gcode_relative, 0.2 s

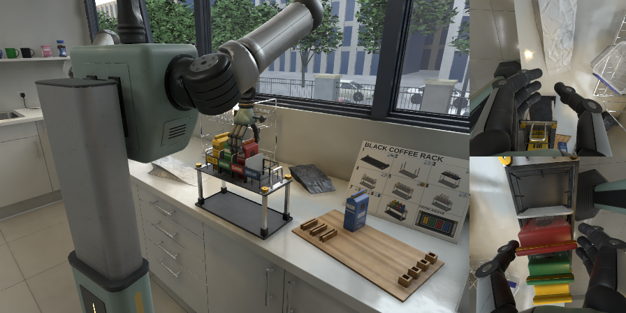R 465 -72 311, -2 -1 -100, -99 16 2, 98, tips 0 -58 145, 23 57 147, 0 57 147, -23 56 147. L 573 412 314, -1 1 -100, 98 -20 -1, 21, tips 0 20 145, 23 -18 146, 0 -18 147, -23 -18 147. Base. Camera -452 -660 661, 77 54 -34, 57 -82 -2

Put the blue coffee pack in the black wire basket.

T1 G91 G1 X-0.2 Y-0.2 Z26.2 A0.0 B0.0 C0.0 S98.4
T2 G91 G1 X0.0 Y0.0 Z0.0 A0.0 B0.0 C0.0 S21.4
